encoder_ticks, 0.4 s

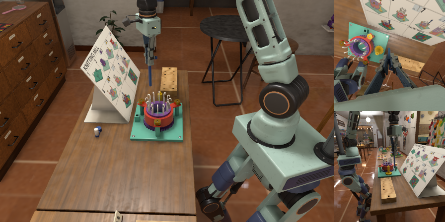R joints 60 28 2 83 -1 69 -71, 313 -461 1080, 0 0 -100, 23 -97 0, 9. Torso joints 379. Base. Camera 532 463 1573, -24 -74 -63, -95 30 0
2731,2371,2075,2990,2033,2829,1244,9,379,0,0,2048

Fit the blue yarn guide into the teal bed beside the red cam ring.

2614,2318,2080,3061,2036,2818,1612,0,378,0,0,2048
